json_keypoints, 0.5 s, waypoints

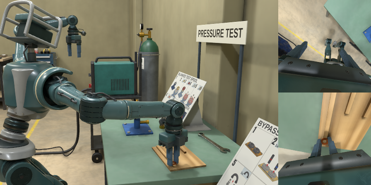R 313 -631 26, 1 0 -100, 100 -4 1, 22. L 391 284 378, 0 0 -100, 0 -100 0, 110. Base. Camera -413 -1280 499, 64 74 -21, 76 -65 0
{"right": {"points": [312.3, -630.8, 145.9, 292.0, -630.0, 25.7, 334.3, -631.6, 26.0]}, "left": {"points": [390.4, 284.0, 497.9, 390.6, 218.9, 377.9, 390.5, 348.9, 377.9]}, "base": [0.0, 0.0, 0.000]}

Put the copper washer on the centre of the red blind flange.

{"right": {"points": [338.2, -566.0, 199.0, 320.9, -565.4, 78.9, 357.3, -566.8, 79.1]}, "base": [-0.1, -0.1, 0.000]}
